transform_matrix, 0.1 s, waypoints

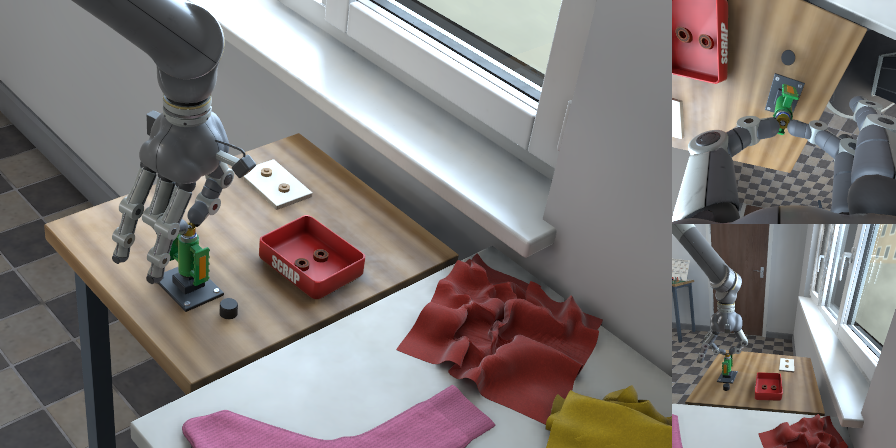R 511 -115 111, 1 0 -100, -98 20 -1, 9, tips 0 -18 160, 30 94 177, 0 15 161, -30 95 176. Base. Camera -487 -713 1007, 74 29 -60, 42 -91 8
matrix: -0.196 -0.981 0.007 0.511 -0.981 0.196 0.000 -0.115 -0.002 -0.007 -1.000 0.111; gripper: 0.009; thumb: 0.000 -0.018 0.160; index: 0.030 0.094 0.177; middle: 0.000 0.015 0.161; ring: -0.030 0.095 0.176
base: 0.000 0.000 0.000

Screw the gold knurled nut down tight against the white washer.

matrix: -0.200 -0.980 0.004 0.512 -0.980 0.200 0.001 -0.117 -0.002 -0.004 -1.000 0.111; gripper: 0.016; thumb: 0.000 -0.022 0.160; middle: 0.000 0.019 0.161
